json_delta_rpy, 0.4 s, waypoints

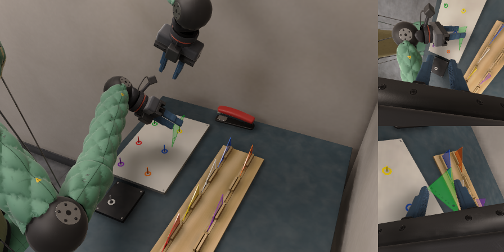R 686 -135 139, 78 -12 -62, 43 -63 65, 49. L 671 -205 381, -25 30 -92, 82 -44 -37, 30. Camera 591 -1094 931, 11 76 -64, 99 -15 -1

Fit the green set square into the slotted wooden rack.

{"right": {"position": {"x": 3.7, "y": -51.9, "z": 11.0}, "rotation": {"roll": -5.3, "pitch": -12.4, "yaw": 5.7}, "grip": 0.36}, "left": {"position": {"x": 55.2, "y": 3.0, "z": -82.7}, "rotation": {"roll": 2.7, "pitch": 0.0, "yaw": 11.7}}}
